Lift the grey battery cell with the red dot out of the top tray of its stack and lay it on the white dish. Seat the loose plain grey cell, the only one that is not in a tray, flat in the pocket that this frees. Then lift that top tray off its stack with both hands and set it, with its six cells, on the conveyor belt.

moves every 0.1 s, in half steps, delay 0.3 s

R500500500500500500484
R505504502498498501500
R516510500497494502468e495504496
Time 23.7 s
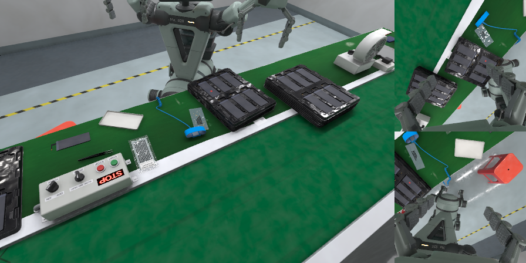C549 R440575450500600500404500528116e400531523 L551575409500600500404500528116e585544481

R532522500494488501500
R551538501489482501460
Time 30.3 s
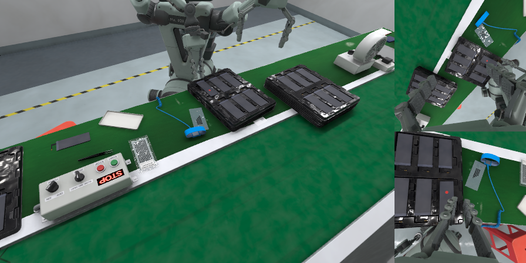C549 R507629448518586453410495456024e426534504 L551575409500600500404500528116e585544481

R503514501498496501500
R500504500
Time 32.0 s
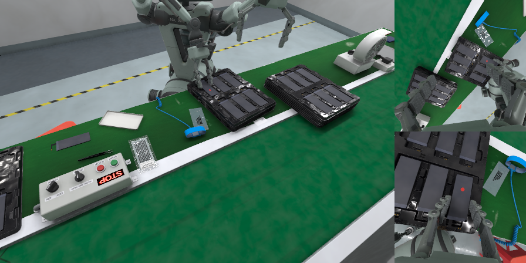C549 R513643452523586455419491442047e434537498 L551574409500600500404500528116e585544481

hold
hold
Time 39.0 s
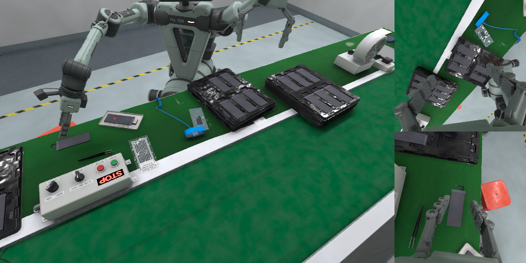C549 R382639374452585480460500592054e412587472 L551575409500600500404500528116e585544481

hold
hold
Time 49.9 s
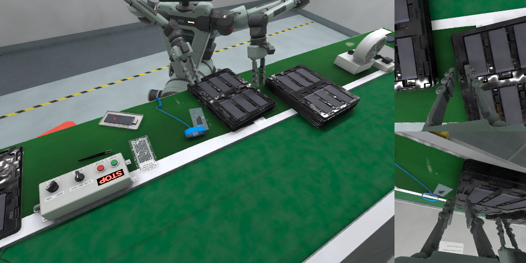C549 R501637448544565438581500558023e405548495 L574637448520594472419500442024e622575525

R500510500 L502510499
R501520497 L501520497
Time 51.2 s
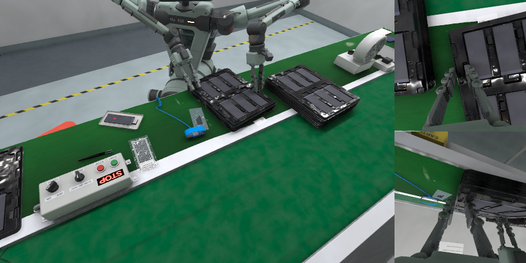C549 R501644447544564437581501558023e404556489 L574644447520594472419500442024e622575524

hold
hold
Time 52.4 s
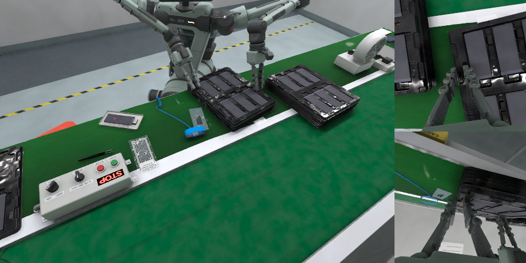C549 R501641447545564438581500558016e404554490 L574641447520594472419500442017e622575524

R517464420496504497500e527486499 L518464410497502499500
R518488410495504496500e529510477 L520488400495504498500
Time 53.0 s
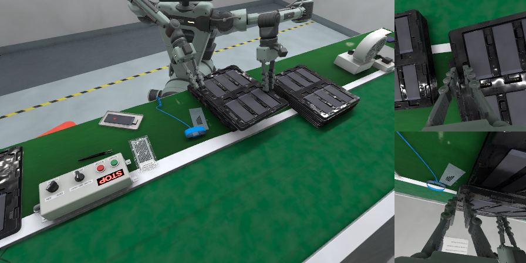C549 R505629428544562435582501557016e410545495 L578629426519594472417500444017e623584508

R509502447499502498500 L513502440497502499500e482438485
R515502428496504497500 L516498418e468402479
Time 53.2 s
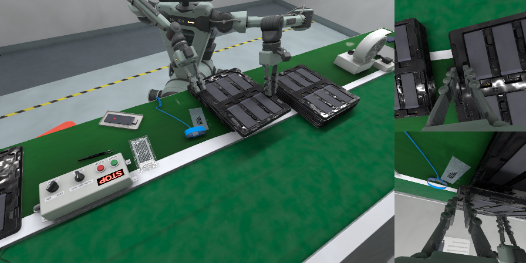C549 R506629423544562435583500556016e412546493 L579629420520594471417500444017e622590501

R515504412496506497500 L518498401496502497500e457412460
R517504403496506497500e552522471 L520500393495504498500e452436447
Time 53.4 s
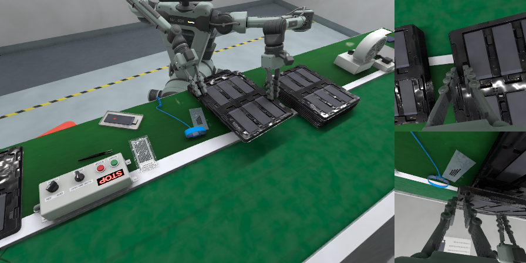C549 R507629418544561434583500556016e414548491 L580630415519594471417500445016e621590498

R519502402495504498500e558524472 L521500390
R521500402495504498500e547542465 L521498390495504498500
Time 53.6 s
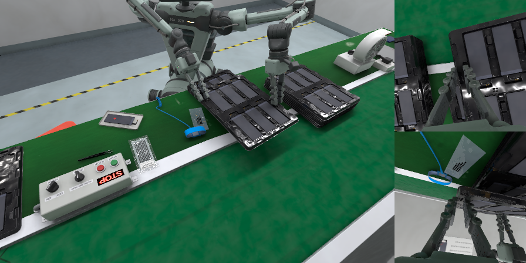C549 R509629409544560433584500555016e417550488 L582630405519594471416501446016e618579495

R520500400495504498500e527566453 L521498390494504497500
R520502400495504498500e514590447 L521500390
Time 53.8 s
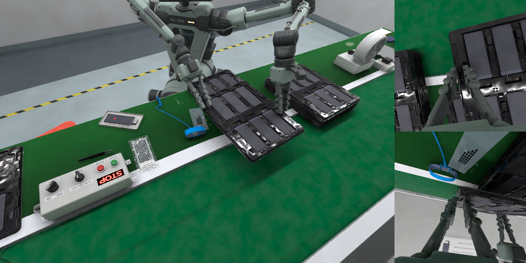C549 R511629398543559432584500554016e423552485 L585630393519594471415501447016e612571489

R520506400496506497500e523596451 L523502389495502498500
R520510400495506496500 L523506389495504498500
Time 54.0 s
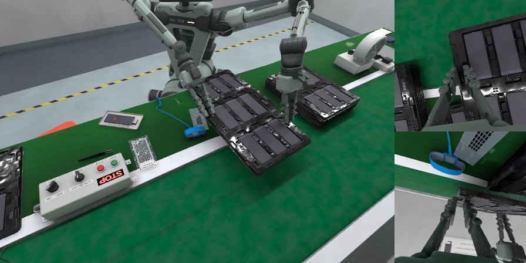C549 R513630387543557430585500552016e429556482 L587630381519594470414501448016e606567481

R518522405 L521516394
R516546418495504498500 L518542410494502497500
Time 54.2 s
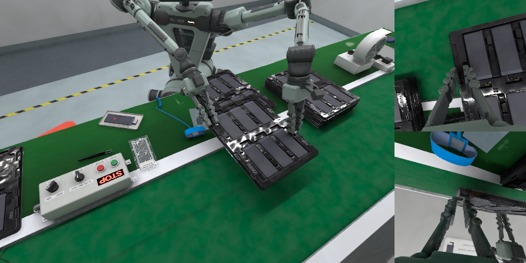C549 R516630376542556429586501551016e431565476 L589631369519593469414501449016e599566473

R512568436 L514562430
R507572464496502497500 L509566458495500498500
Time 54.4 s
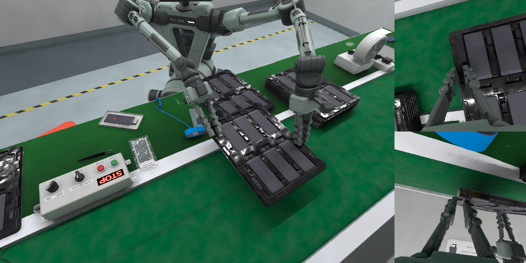C549 R518631365541555428587500550016e435575472 L591632357518593469413500451016e591568463

R501562486 L504556482
R501544497 L503540494
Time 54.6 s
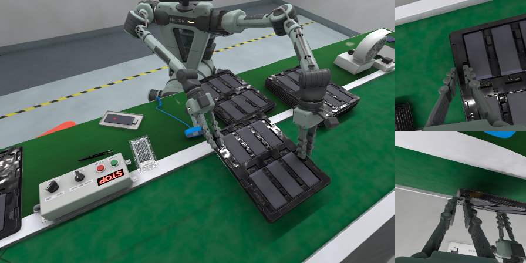C549 R520637357541554427587500549016e441587469 L593639348518593468413500451016e583574455

R500532500 L503528498
R498526501 L503520501
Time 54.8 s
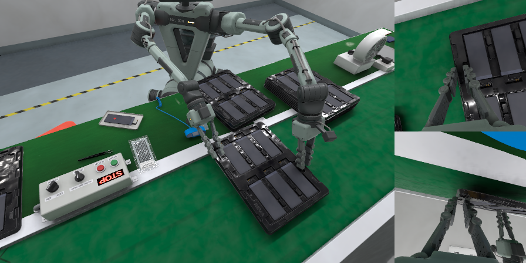C549 R520645354541553426587500549016e446596468 L593646345518593467412500452016e580580450

R498516501 L500512500
R499508503 L503504501
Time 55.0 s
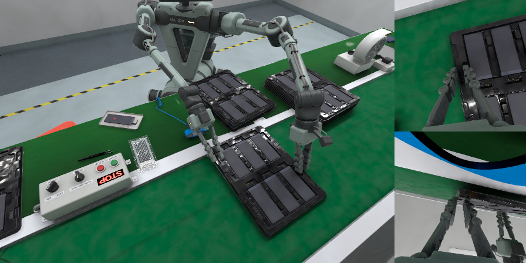C549 R521649353541553426587500548016e447600467 L593651344519592466412500452016e580582449

hold
hold
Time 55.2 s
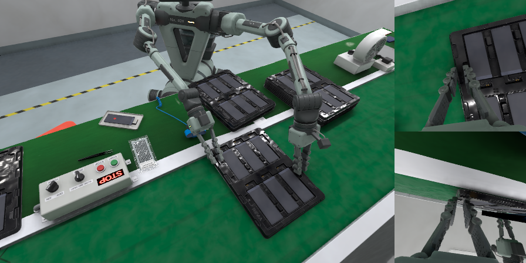C549 R520652353541553426587500549016e448601467 L593653344519592466413500452016e580583449

R498504501500500500510
R498504501500500500507
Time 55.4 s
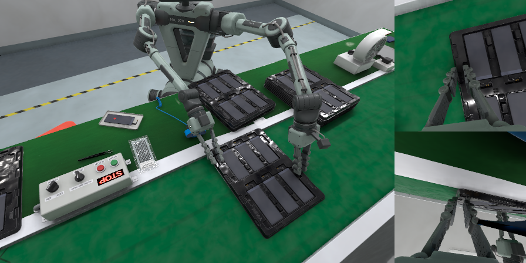C549 R520652353541553426587500549016e448602467 L593653344519592466413500452016e580584449

hold
hold
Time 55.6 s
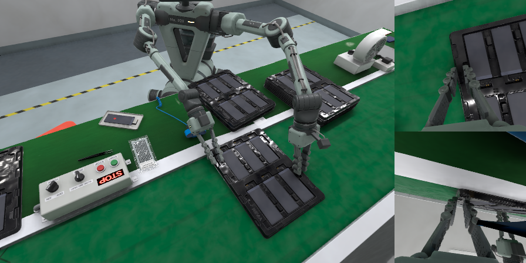C549 R520652353541552426587500549016e448602467 L593653344519592466413500452016e580584449

hold
hold
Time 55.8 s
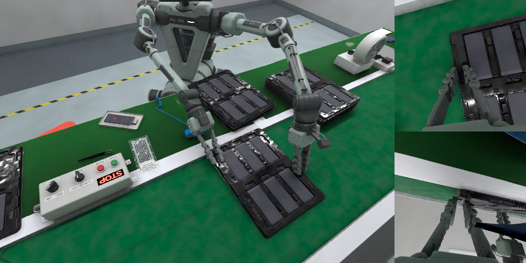C549 R520652353541552425587500549018e448602467 L593653344519592466413500452016e580584449

R501500502
R498490508
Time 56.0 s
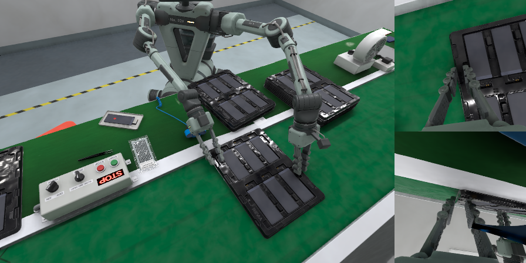C549 R520652353541552425587500549024e447602467 L593653344519592466413500452016e580584449

R493482513501500502500 L502504499e492492498
R489478517e470468499 L504504495e479490491
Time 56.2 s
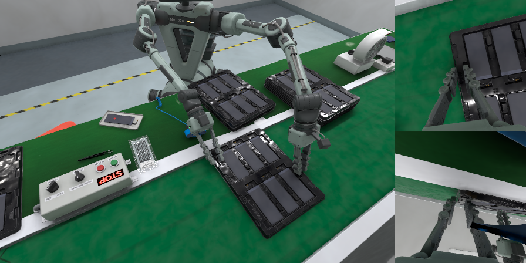C549 R520652353541552425587500549023e447602467 L594653344519592466413500451016e580584449

R489482522e463472500 L506504490e469492485
R487482521e462474501 L505514493503500501500e453492481
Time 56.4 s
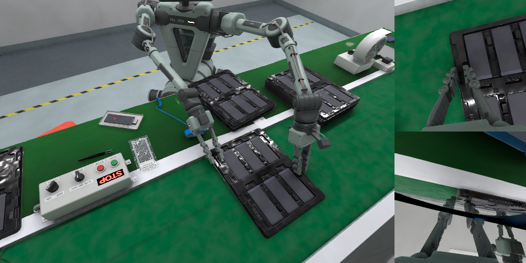C549 R520651355541553426587500548023e446600467 L594653344519592466413500451016e580584449

R488480523e463476503 L505512493e437488478
R482474533e452462504 L508504486496500497500e445490480
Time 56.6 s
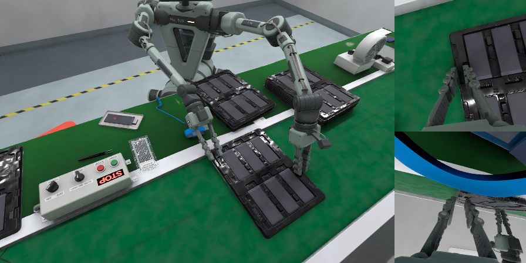C549 R518648357541553426588501548023e443596467 L594653344519592466413500452016e578582448

R470460553e430440514 L507502484e469496490
R469454559e432440517
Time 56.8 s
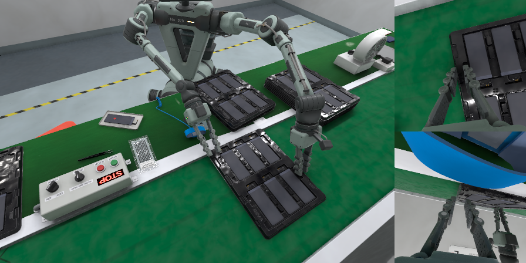C549 R517646359541553425588501548023e439593467 L594653343517593467412499452016e573581447

R483472535
hold
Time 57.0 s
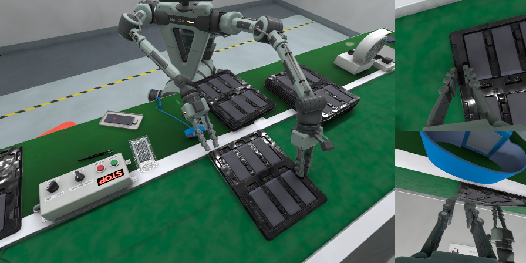C549 R514643364541553425588501548023e434589468 L595653342518592466412500452017e567580445

hold
L500500500
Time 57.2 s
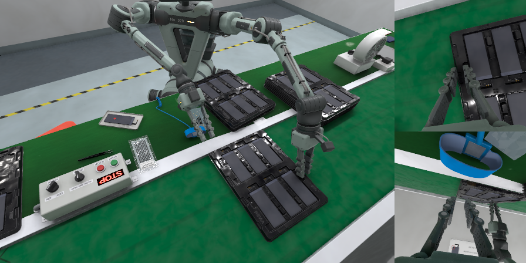C549 R511637370541552425588501548023e426582470 L595653342519592466412500452017e566580444

hold
hold
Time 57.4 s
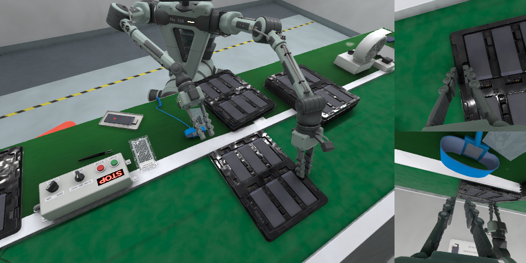C549 R511637370541553426587501548023e425581470 L595653342519592465412500452016e566580444

R495492507 L503500496497498499500
R489484517 L505500493494498497500
R482470533 L505500488491498496500
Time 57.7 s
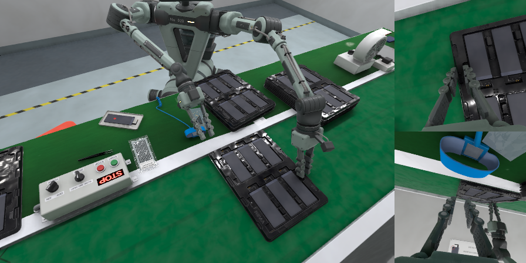C549 R511638370541553426587501548023e425581470 L595653342519592465412500452016e566579444

R478462542501500497500 L503498489491498496500e507494505
R479468537 L502500492491498496500e509494504
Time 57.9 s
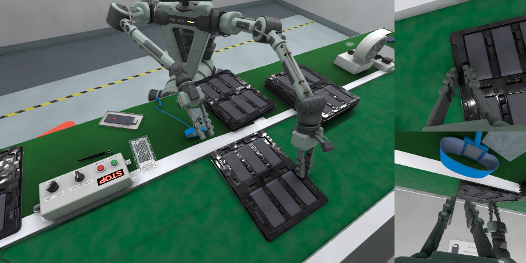C549 R511637371541553426587501549023e425581471 L595653341519592465412500452017e566579444

R487480526 L503504494492498498500
R495490512 L503504498
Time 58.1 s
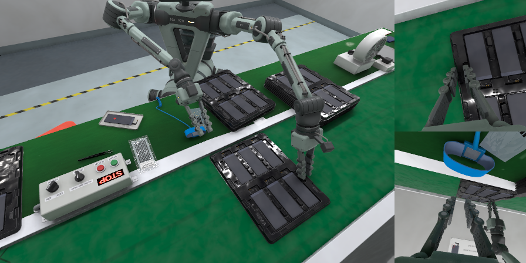C549 R509634374541553426587501549023e421578472 L596654340521590462413500451017e566579444

hold
hold
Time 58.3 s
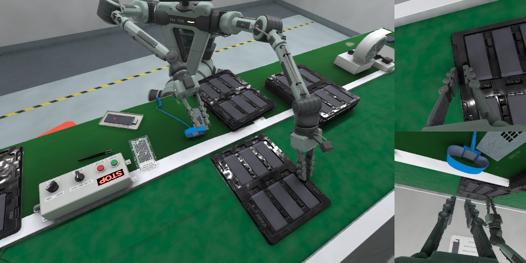C549 R506630378541553426588500548023e416575474 L596654339523589460413500451017e566579445

L500504500
L500504500500500500510
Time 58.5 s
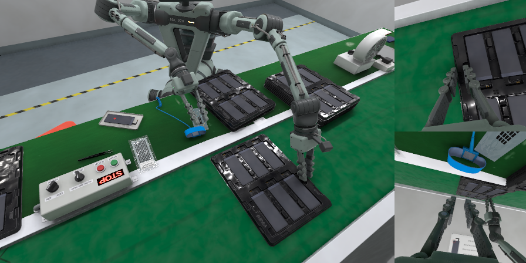C549 R506629380541553426587500548023e415574475 L596654339524588458413500450017e567578445

L500504500500500500507
hold
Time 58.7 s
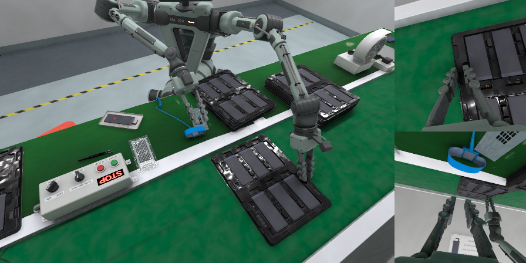C549 R506629380541553426587500548023e415574475 L596654339524588458413500450017e567578445

hold
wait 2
L500502500
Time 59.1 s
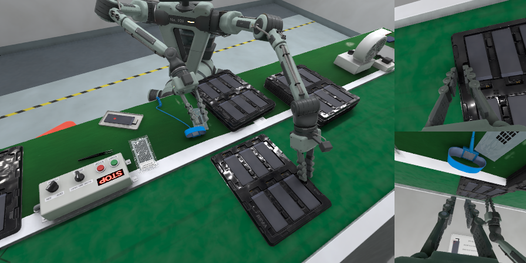C549 R506629380541553426587500549023e415574475 L596654339524588458413500451018e567578445

L497490504e510492506
L495474512e519476514
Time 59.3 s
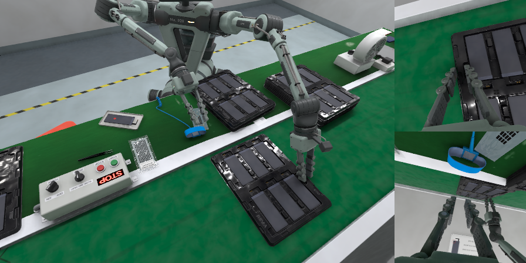C549 R506629380541553426587500549023e415574475 L597654339524588458413500450023e567578445

L484448529e527444533
L473428547e534422550
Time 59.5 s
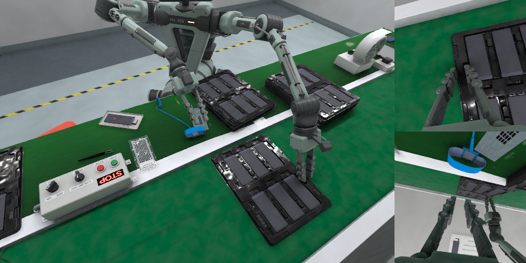C549 R506629380541553426587500549023e415574475 L597654339524588458413500450023e567578445

L469418556e541426557
L470424553e543444556
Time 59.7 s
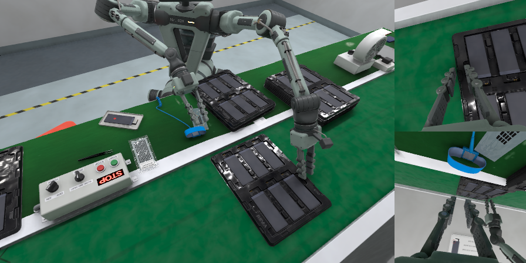C549 R506629380541553426587500549023e415574475 L596650341524588459413500450024e569575447

L478444539e536468540
L488466523e524488523
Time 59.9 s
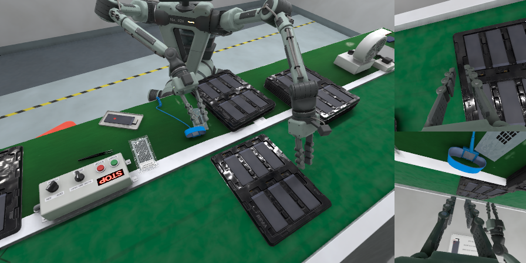C549 R506629380541553426587500549023e415574475 L593642347524588458413500451024e573566452

L494486510e512498509
hold
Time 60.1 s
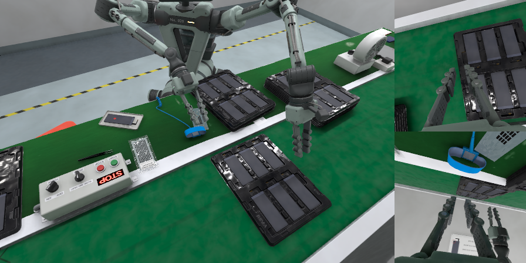C549 R506629380541553426587500549023e415574475 L589634352524587458413500451024e577560459

hold
hold
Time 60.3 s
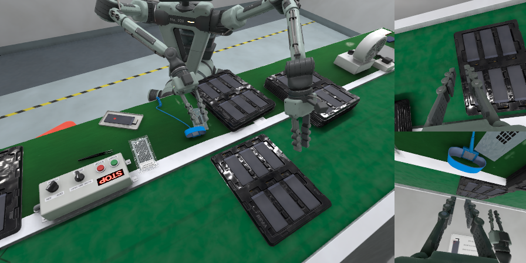C549 R506629380541553426587500549023e415574475 L588631354524588458413500451024e580558462

hold
hold
